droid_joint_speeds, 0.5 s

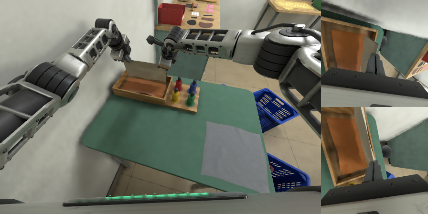R joints 85 13 -100 62 -111 50 -17, 650 -28 169, 53 19 -83, 84 -27 47, 2. L joints 69 6 -39 34 -140 68 -93, 707 150 166, 45 -14 -88, 84 -27 47, 2. Torso joints 478. Base. Head -2 54. Camera 113 -3 541, 59 -2 -81, -3 -100 0

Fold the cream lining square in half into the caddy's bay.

[-0.02, 0.00, 0.00, -0.01, -0.01, -0.01, 0.00, 0.98, 0.00, -0.01, 0.00, -0.03, 0.00, -0.03, -0.01, 0.99, 0.000, 0.000, 0.000, 0.000, 0.00, 0.00]
